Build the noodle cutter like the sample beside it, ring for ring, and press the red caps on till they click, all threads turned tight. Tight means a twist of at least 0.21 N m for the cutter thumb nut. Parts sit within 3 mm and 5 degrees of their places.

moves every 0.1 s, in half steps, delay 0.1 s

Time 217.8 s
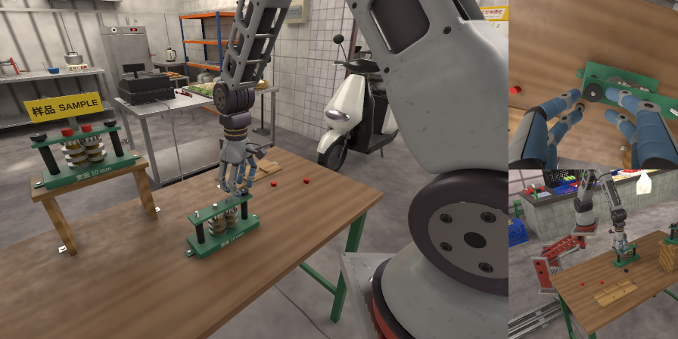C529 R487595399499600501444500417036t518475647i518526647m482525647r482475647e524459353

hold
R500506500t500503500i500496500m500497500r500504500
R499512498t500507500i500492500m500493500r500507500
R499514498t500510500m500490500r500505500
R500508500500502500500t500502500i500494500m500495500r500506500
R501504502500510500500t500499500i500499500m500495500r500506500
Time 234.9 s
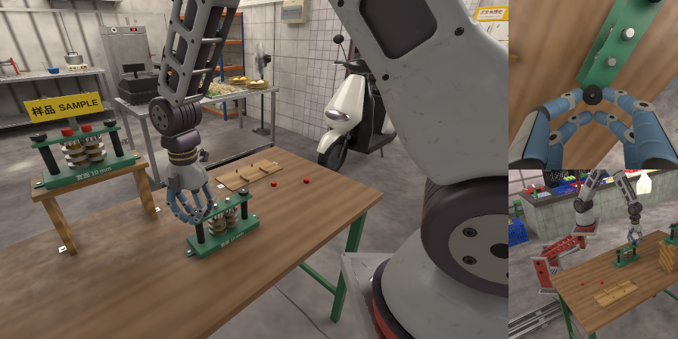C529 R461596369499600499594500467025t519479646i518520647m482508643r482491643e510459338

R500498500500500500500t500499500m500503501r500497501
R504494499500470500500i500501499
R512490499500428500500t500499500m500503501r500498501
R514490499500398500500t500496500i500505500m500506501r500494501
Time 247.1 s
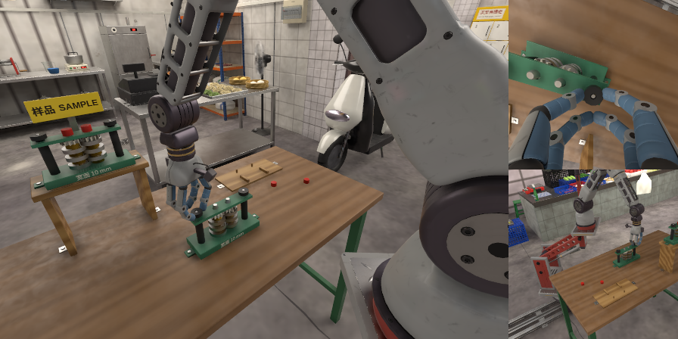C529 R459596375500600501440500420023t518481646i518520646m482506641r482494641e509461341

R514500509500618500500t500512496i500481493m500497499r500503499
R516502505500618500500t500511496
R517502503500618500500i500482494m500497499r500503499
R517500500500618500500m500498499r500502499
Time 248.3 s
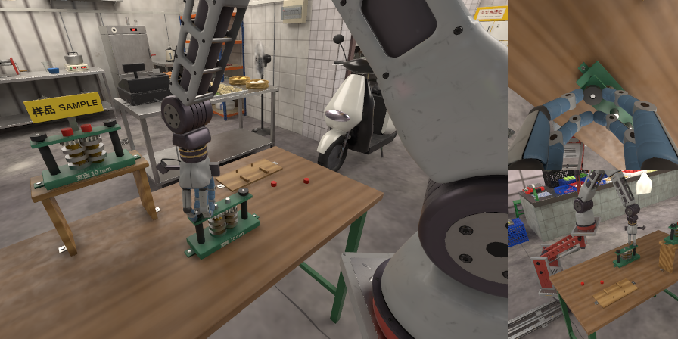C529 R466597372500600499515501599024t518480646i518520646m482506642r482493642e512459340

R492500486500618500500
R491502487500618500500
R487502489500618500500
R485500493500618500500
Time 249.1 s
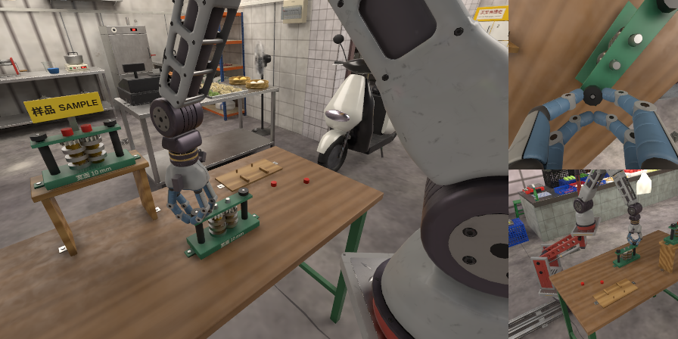C529 R461597369499600500596501473024t518480646i518519646m482506642r482493642e510459338

hold
hold
R500500500500506500500t500511496i500486495
R498500501500510500500t500504499i500495499m500499500r500501500
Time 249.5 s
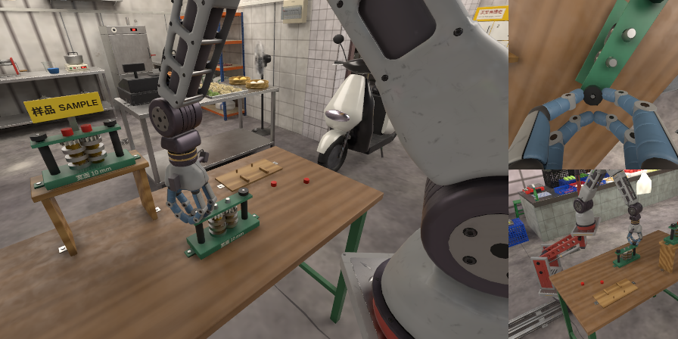C529 R461597369499600500594500467024t518480646i518520646m482506642r482494642e510459338

R500498500500504500500t500499500i500501500m500501500r500499500
R502496499500488500500
R506494498500448500500t500499500m500501500r500499500
R512490499500410500500i500501500m500501500r500499500
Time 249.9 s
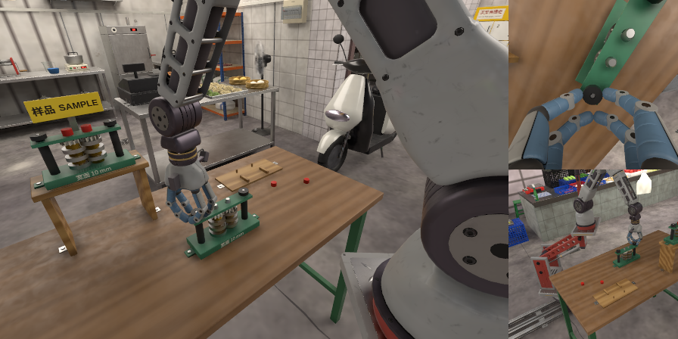C529 R461596369499600500596500472028t518478646i518522646m482507642r482492642e510459338

R516490501500392500500t500497500i500502500m500503500r500497500
R517492503499390498500t500496499i500504499m500504500r500496500
R515496507499390498500t500497500i500503500m500511503r500489503
R512498509500388500500m500513504r500488504
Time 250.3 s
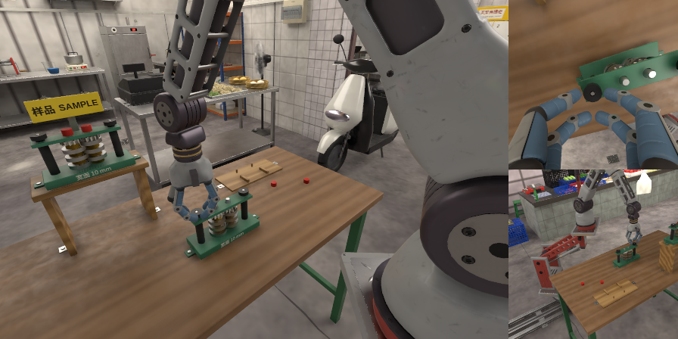C529 R464594369500600499587500549034t518475646i518524646m482511642r482489642e512457338

R509500513500388500500m500511504r500489504
R508500514500388500500m500507502r500493502
R503500515500388500500m500504501r500496501
R501500514500390500500
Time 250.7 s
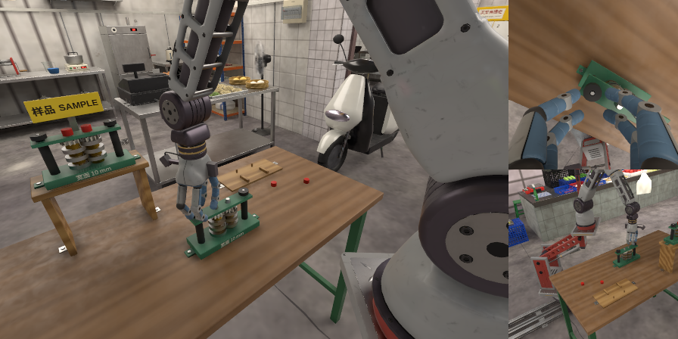C529 R466594372501600499522500598035t518474646i518525646m482523646r482477646e513457339

R499500516500390500500
R496500515500388500500m500501500r500499500
R492500513502388499500
R488502511502388499500
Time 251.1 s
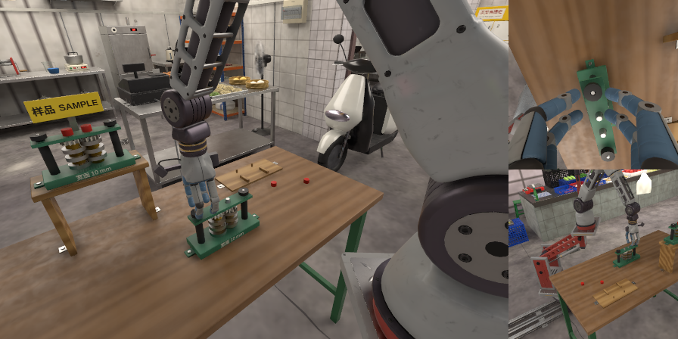C529 R466594375500600500442500582035t518474646i518525646m482525647r482475647e513458340

R487500509499388498500
R488500507499390498500
R485500503500390500500
R484500499500388500500
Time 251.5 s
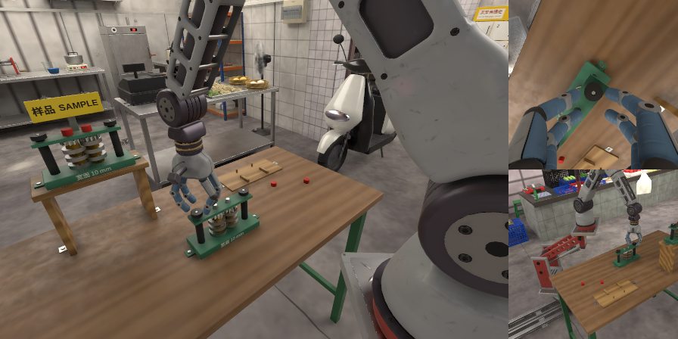C529 R463594377501600501401501513035t518474646i518525646m482525647r482475647e512459341

R485500496500388500500
R485500493500388500500
R487500489500388500500
R489500488500390500500
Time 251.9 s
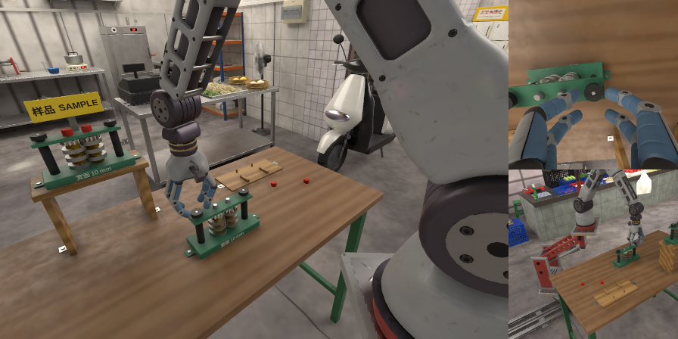C529 R460594376500600501424500434035t518474646i518525646m482525647r482475647e510460341

R493500488500390500500
R495500486500388500500
R498500484500388500500
R501500484500388500500
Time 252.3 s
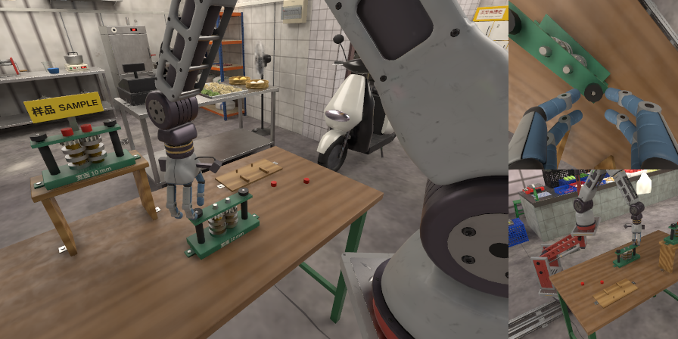C529 R458594373499600500498500400035t518474646i518525646m482525647r482475647e510460340

R507500485500390500500
R508500487500396500500
R504500492500434500500
hold
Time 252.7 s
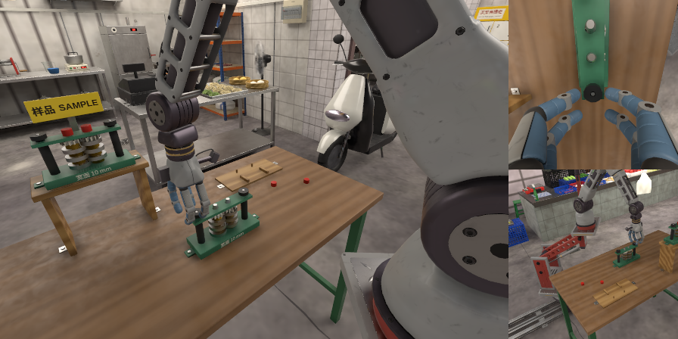C529 R459594370499600500568501427035t518474646i518525646m482525647r482475647e510459338

hold
hold
R500506500t500503500i500497500m500496500r500503500
R500512500t500505500i500496500m500495500r500505500
R500512500i500496500m500495500
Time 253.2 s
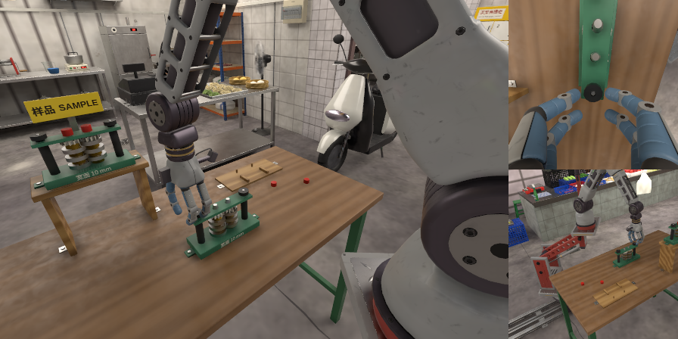C529 R459595370499600499571500429034t518475646i518525646m482525647r482475647e510459338

R500508500t500505500i500496500m500495500r500505500
R498506501500508500500t500502500i500500501m500499500r500501500
R498502504500524500500t500511496i500484494m500484494r500516494
R496502508500562500500t500521490i500468485m500470485r500530485
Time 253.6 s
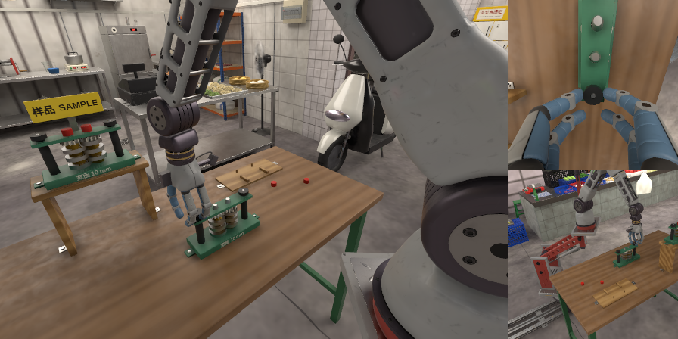C529 R459597370499600499569500428027t518479647i518522647m482519647r482481647e509460339

R494502512500598500500t501524488i500464481m500468482r500531482
R496500515500614500500t501521490i500469485m500483491r500516491
R499500516500618500500t500520492i500470487m500485493r500515494
R503500515500620500500t500519493i500472488m500487494r500513495
